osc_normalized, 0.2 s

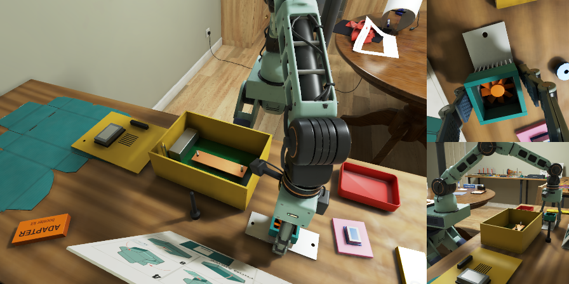R 634 108 20, 0 0 -100, -100 6 0, 69. Base. Camera 905 56 545, -66 -25 -71, -32 95 -4

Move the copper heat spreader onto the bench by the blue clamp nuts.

[-0.001, -0.006, 0.107, 0.000, 0.000, 0.000, 0.00, 0.000, 0.000, 0.000]
